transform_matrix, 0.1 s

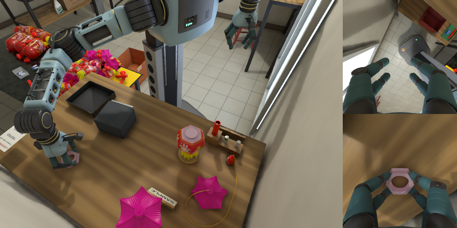R 189 -680 827, 0 0 -100, 90 -44 0, 35, tips 19 -25 130, 19 26 131, -19 25 131, -19 -25 131. L 287 74 1025, 0 0 -100, -63 -78 0, 42, tips 19 29 131, 19 -29 131, -19 -29 131, -19 30 131. Base. Camera 671 -593 1465, -49 40 -78, 64 77 -1
right matrix: 0.438 0.899 -0.002 0.189 0.899 -0.438 0.000 -0.680 -0.001 -0.002 -1.000 0.827; gripper: 0.035; thumb: 0.019 -0.025 0.130; index: 0.019 0.026 0.131; middle: -0.019 0.025 0.131; ring: -0.019 -0.025 0.131
left matrix: 0.779 -0.627 -0.003 0.287 -0.627 -0.779 -0.001 0.074 -0.002 0.003 -1.000 1.025; gripper: 0.042; thumb: 0.019 0.029 0.131; index: 0.019 -0.029 0.131; middle: -0.019 -0.029 0.131; ring: -0.019 0.030 0.131
base: 0.000 0.000 0.000

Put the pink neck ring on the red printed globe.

right matrix: 0.458 0.889 -0.003 0.205 0.889 -0.458 0.000 -0.657 -0.001 -0.002 -1.000 0.868; gripper: 0.020; thumb: 0.019 -0.010 0.126; index: 0.019 0.002 0.123; middle: -0.019 0.001 0.122; ring: -0.019 -0.002 0.123
left matrix: 0.779 -0.627 -0.003 0.287 -0.627 -0.779 -0.001 0.075 -0.001 0.002 -1.000 1.025; gripper: 0.043; index: 0.019 -0.030 0.131; middle: -0.019 -0.030 0.131
